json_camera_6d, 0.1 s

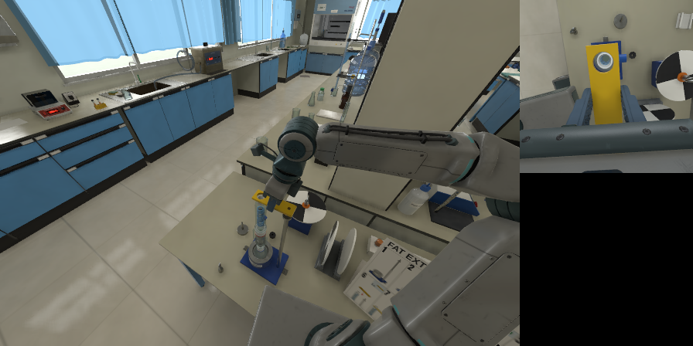R 42 83 499, -16 67 73, 50 -58 64, 37. Base. Camera 843, 0 -74 -67
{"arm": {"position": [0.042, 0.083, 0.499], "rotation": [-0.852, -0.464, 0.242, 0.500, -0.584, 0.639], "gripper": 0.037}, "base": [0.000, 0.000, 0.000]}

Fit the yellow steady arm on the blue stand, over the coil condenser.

{"arm": {"position": [0.042, 0.082, 0.501], "rotation": [-0.852, -0.464, 0.242, 0.500, -0.584, 0.639], "gripper": 0.027}, "base": [0.000, 0.000, 0.000]}
